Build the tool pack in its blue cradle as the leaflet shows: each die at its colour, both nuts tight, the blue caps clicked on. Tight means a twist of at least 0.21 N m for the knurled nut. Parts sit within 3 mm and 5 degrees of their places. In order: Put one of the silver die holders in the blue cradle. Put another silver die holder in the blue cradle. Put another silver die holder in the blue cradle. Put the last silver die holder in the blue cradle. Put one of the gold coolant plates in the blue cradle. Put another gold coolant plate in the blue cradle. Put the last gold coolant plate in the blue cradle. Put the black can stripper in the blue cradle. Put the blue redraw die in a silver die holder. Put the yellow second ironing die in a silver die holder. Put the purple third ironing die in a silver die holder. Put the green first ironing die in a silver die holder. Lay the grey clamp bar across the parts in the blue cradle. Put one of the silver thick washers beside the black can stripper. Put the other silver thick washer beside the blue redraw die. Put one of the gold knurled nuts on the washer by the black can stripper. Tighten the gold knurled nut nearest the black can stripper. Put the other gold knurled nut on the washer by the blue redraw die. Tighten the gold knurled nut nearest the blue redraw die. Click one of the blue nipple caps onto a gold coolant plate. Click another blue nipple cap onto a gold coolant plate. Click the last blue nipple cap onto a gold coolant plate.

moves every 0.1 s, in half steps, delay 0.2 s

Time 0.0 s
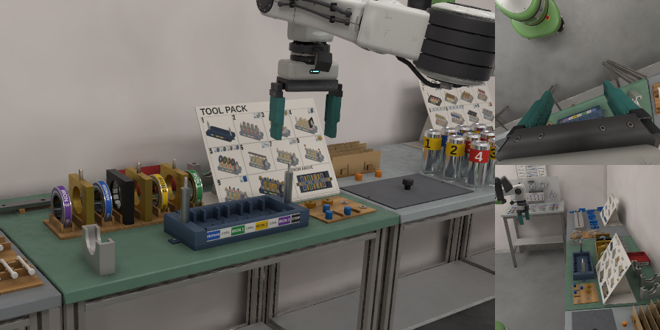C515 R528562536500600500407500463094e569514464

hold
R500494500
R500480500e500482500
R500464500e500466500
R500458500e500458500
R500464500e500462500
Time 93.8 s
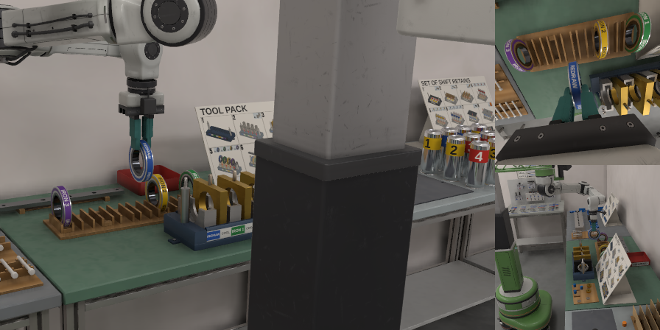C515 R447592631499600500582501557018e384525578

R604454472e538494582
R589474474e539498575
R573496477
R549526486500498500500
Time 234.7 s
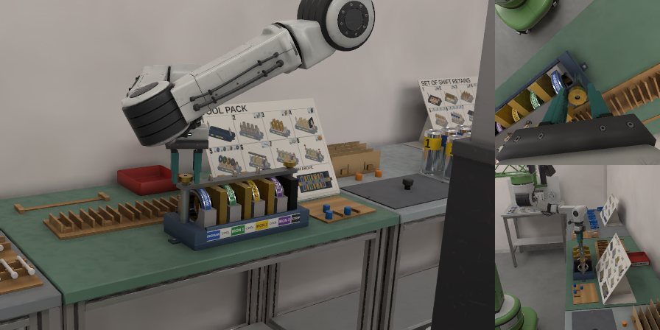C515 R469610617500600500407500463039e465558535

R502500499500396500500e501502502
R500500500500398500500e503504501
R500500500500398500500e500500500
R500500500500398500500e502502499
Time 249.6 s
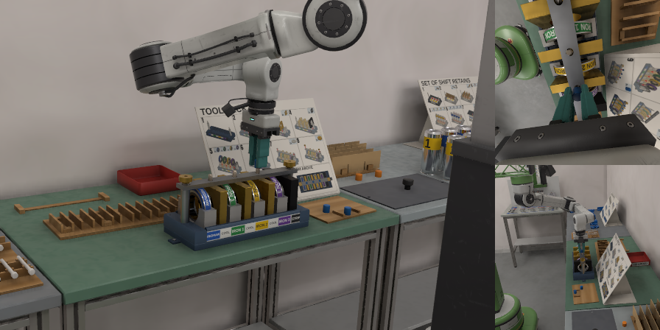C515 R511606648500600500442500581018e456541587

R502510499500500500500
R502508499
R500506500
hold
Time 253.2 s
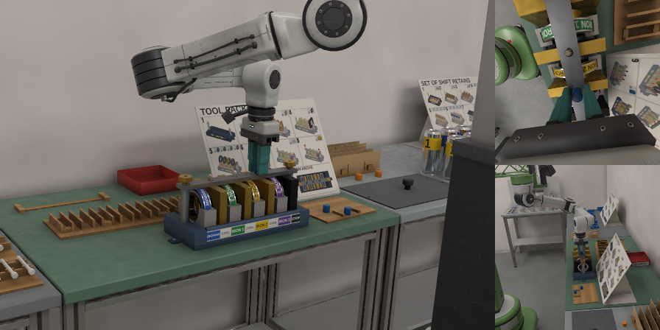C515 R511610648500600499442501581024e457543586

R509428505
R527430510
R551454520
R573486530e533498580
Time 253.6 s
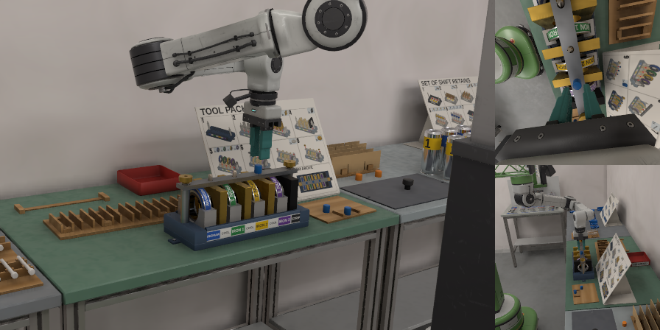C515 R513599649500600500442500581024e456539588

R593514538e547512593
R604528544500498500500e561522598
R611534545
R611534545
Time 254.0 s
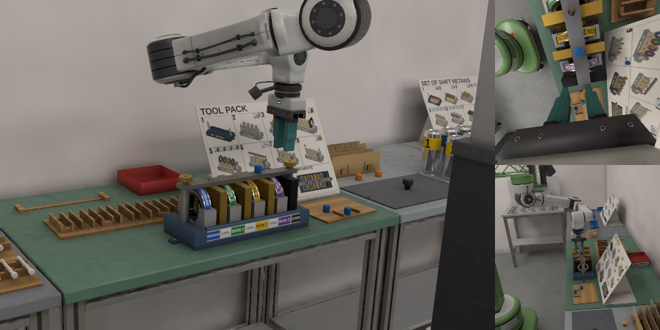C515 R530597656500600499442501581029e462538603

R611534545
R611536545
R605544542e589522564
R595554539e585522551
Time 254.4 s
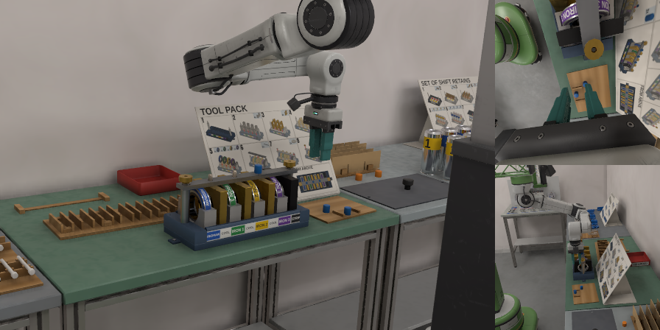C515 R557606667500600499441501581029e485546628

R569570530e569530530
R542588518e547540507
R518586509e528540494
R505570502e515532489
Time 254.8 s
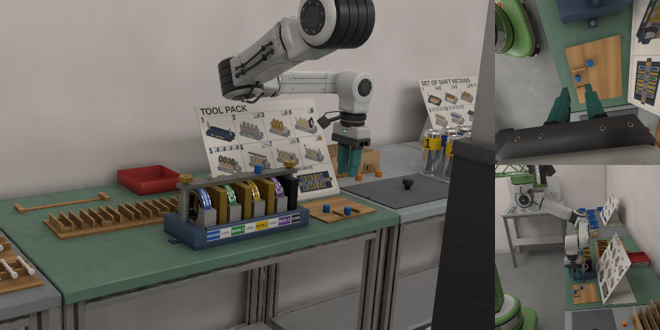C515 R572621674500600499441501581029e500552635

R500542500
R497516499
hold
R500500500
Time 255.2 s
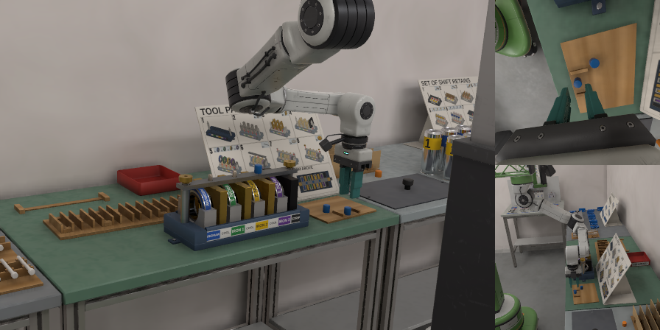C515 R573631674500600499441501581029e503557634

R500500500
R500512500
R498530501
R499542498
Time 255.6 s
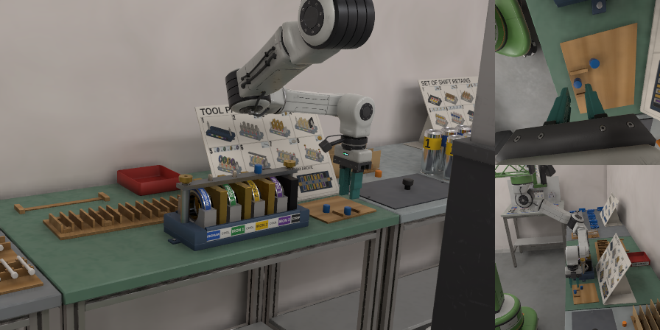C515 R573631674500600499441501581029e503557633

R500540500
R500532500
R500524500
R499514498
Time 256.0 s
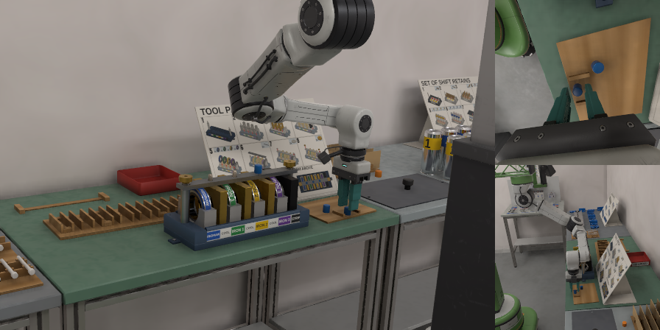C515 R573640674500600499441501581029e505562632

hold
R500500500
R500500500500500500471
hold
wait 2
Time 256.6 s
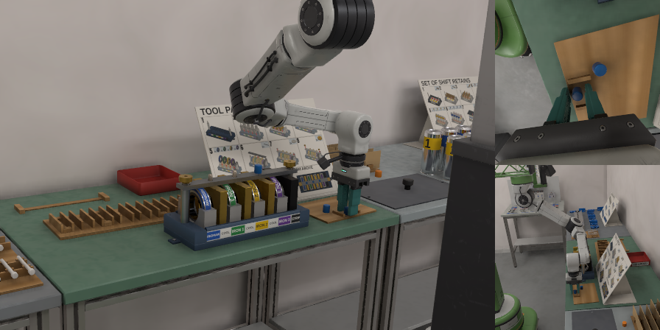C515 R573642674500600499441501581029e505562631

hold
hold
hold
hold
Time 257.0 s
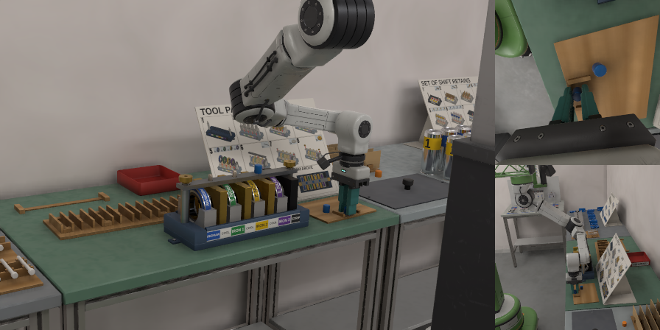C515 R573643674500600499441501581018e505562631

R500470500
R500436500e484468514
R500406500e478454519
R500388500e479450521
R500380500e481448520
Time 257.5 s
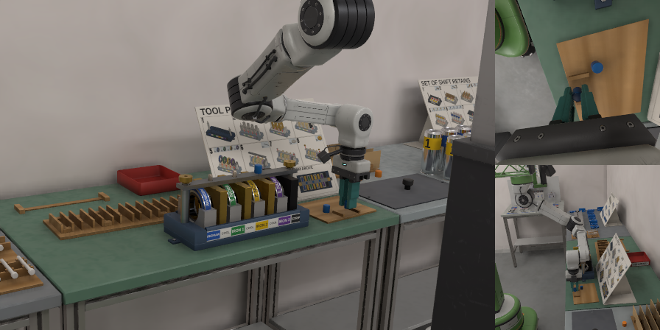C515 R573633674500600500441500581018e502557633

R495382498500498500500e480446518
R475400489500496500500
R452424478498494501500
R426454464498488501500
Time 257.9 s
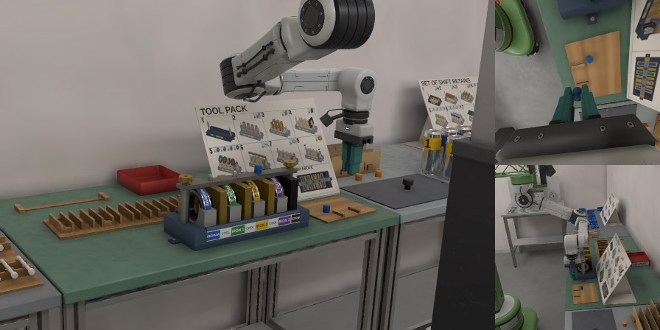C515 R572608673500600500440500580018e496546636

R404478454500484500500
R392492449500484500500e408498419
R389498446498484501500e412496411
R387500447498482501500e417494402
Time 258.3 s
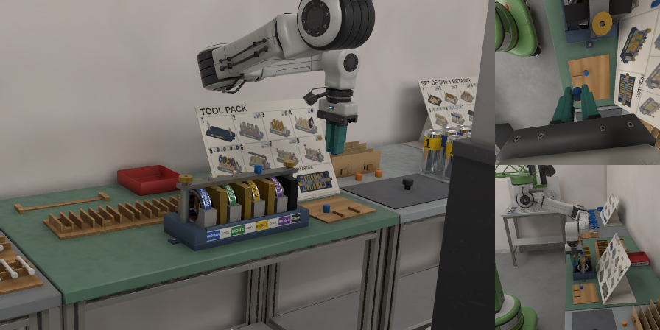C515 R554599665500600501433500574018e479544623

R387500447498482501500
R387500447498484501500
R387500447500484500500
R387498447500482500500e449484380
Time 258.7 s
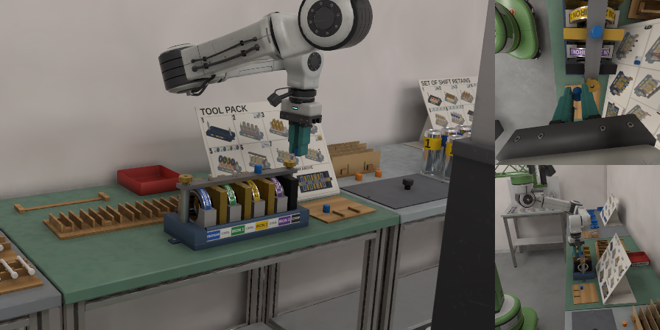C515 R530599653500600500424500565018e463543600

R392498449498482501500
R406500453498486501500
R425506462500490500500
R451520476501492502500
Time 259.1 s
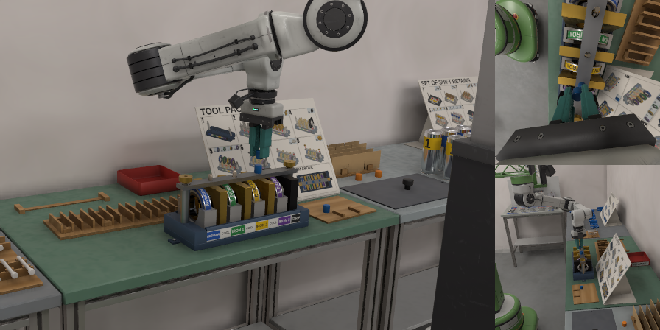C515 R506599642500600500416500555018e454541575

R475530489
R490522498
hold
hold
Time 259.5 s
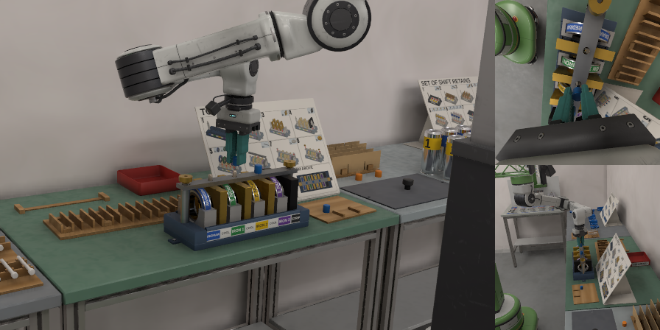C515 R497603638500600500414500551018e453542568

hold
R502502499
R502504499
R502508499
R500508500
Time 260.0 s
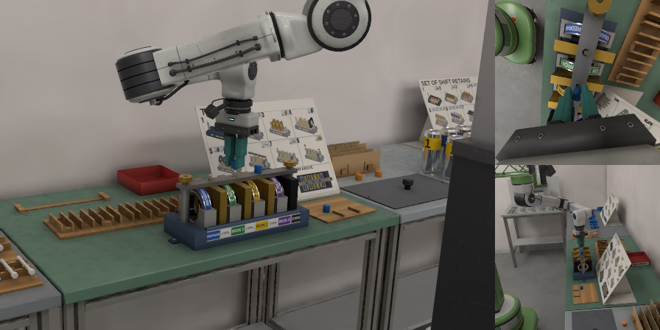C515 R497605637500600500414500551018e454542567

R500508500
R500508500
R500510500
R500510500
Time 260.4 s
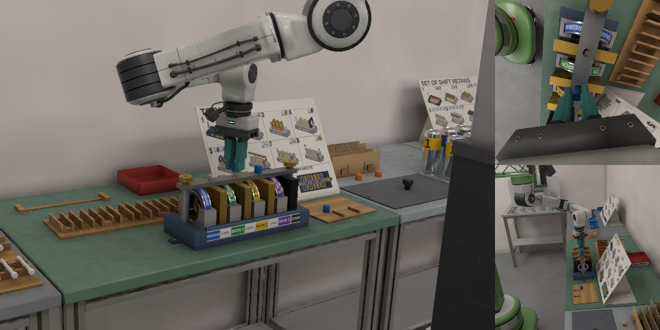C515 R497607638500600500414500551018e454544567

R500508500
R502508499
R502506499
R500504500
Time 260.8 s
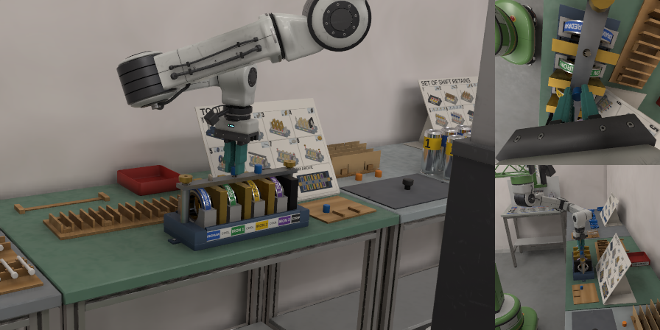C515 R497609637500600500414500551018e454545567

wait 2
R500506500
R500512500
R500518500
R500522500
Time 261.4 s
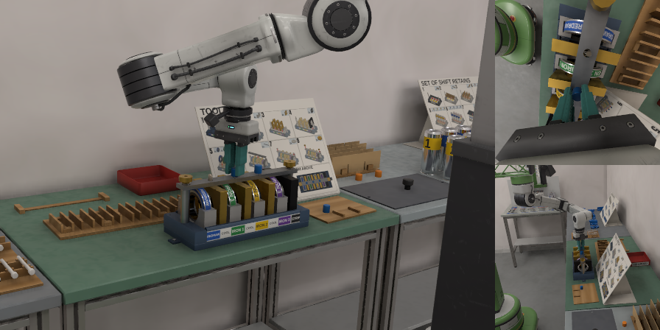C515 R497609637500600500414500551018e454545567

R500524500
hold
R500512500
R500504500
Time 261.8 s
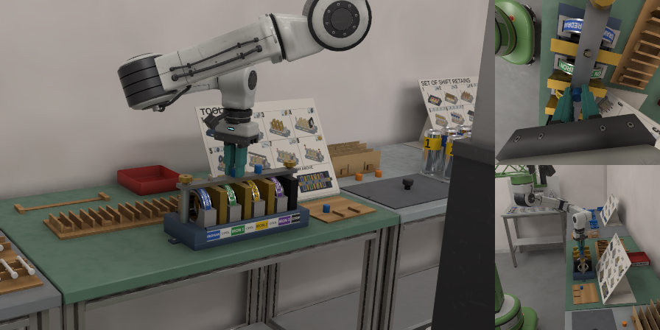C515 R497610638500600500414500551019e455545567

R500498500
R500494500
R500492500
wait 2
R500500500
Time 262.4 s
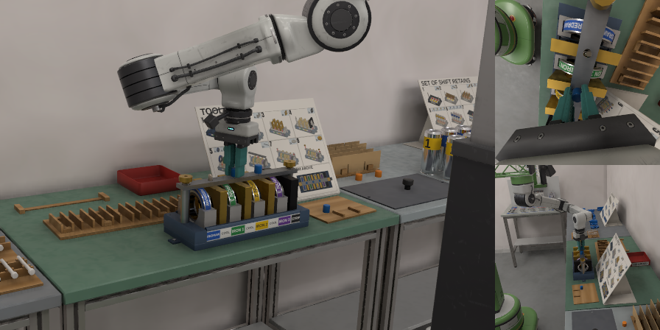C515 R497610638500600500414500551018e455545567

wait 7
R500500500500500500510
R500500500500500500506
hold
hold
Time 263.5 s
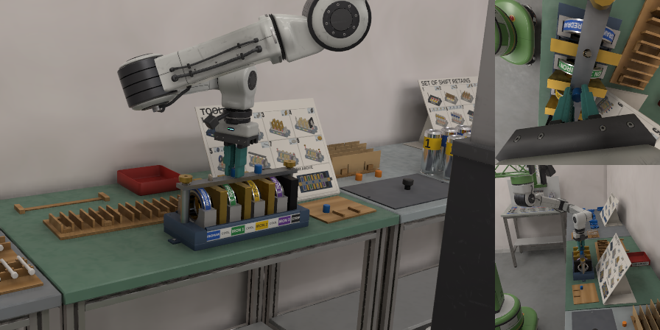C515 R497610638500600500414500551018e455546567

hold
R502478499
R502448499500500500505
R509430505500492500500
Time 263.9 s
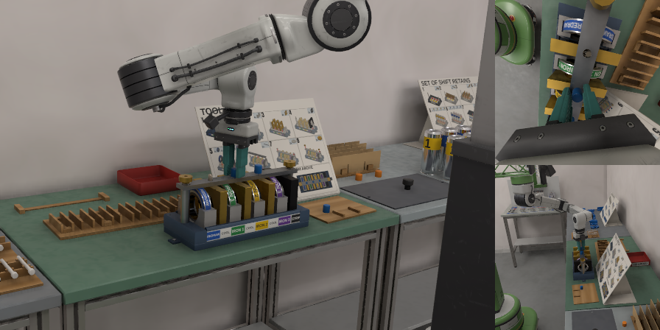C515 R497610638500600500414500551024e454545567

R522428514500482500500
R540446525500470500500
R561476536499456498500e513508571
R574500545499444498500
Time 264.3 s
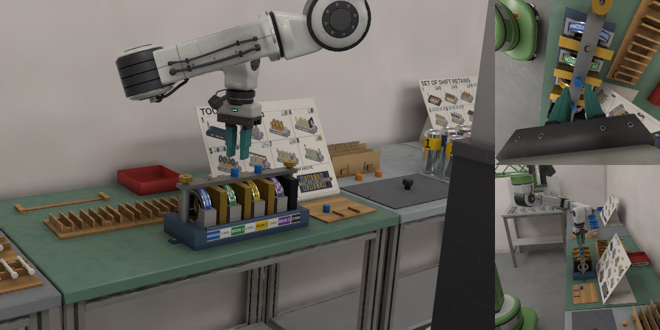C515 R500595640500600500410499543029e454541573

R578512550500438500500
R583520550500434500500e544536590
R584520552500434500500e541512593
R584520553502434499500e546510589
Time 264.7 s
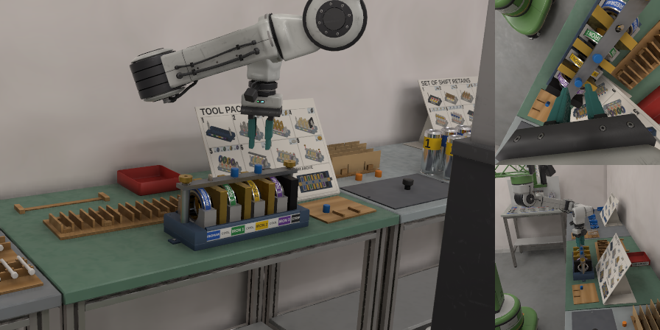C515 R516596650500600500400500502029e461547592

R583520552502434499500e557526580
R585520551500434500500e567536573
R585520551500434500500e571534568
R583522552502436499500e572530561
